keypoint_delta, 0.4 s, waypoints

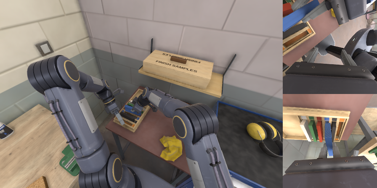R -52 620 484, -45 86 24, -37 7 -93, 16. L -118 592 379, 45 79 -43, 31 -58 -75, 78. Base. Camera 777, 0 70 71, 100 0 0

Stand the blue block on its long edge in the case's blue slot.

R470521535500504484506499515 L499500500499502500498501500 B500500500
